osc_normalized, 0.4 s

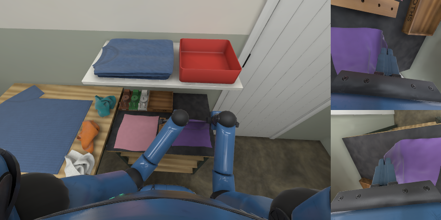R 517 -239 118, 48 0 -88, -88 0 -48, 3. L 515 -44 118, 48 0 -88, 88 0 48, 2. Head 3 54. Camera 103 4 794, 58 3 -81, 5 -100 0

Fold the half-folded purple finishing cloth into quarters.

[-0.147, -0.016, -0.086, 0.000, 0.000, 0.000, 0.95, -0.156, -0.018, -0.087, 0.000, 0.000, 0.000, 0.93, 0.000, 0.000]
